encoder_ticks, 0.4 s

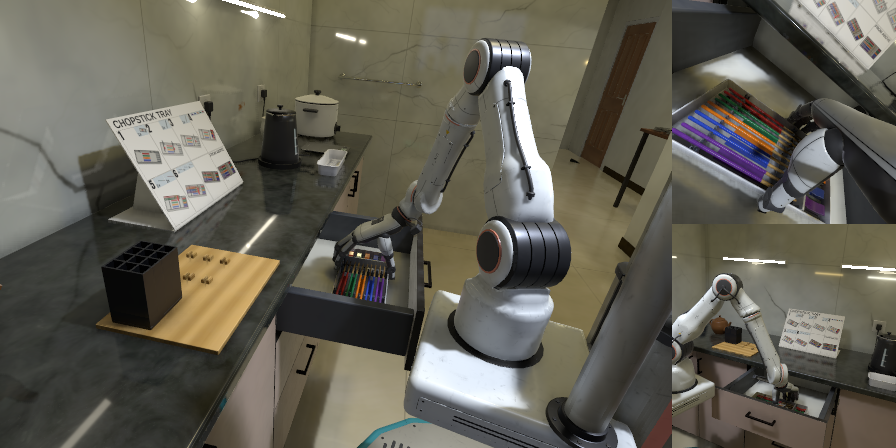R joints 61 33 120 59 43 -146, 406 -342 695, 0 0 -100, 98 21 0, 136, tips 21 -12 175, 30 157 171, 6 157 173, -18 156 170, -40 151 143. Torso joints 440. Base. Camera 162 647 1309, 31 -85 -42, -92 -37 9
2737,2425,3413,2724,2542,386,136,21,-12,175,30,157,171,6,157,173,-18,156,170,-40,151,143,440,0,0,2048

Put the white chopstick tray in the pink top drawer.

2736,2424,3413,2725,2542,386,136,21,-14,175,30,158,170,6,158,172,-18,158,169,-40,153,142,440,0,0,2048
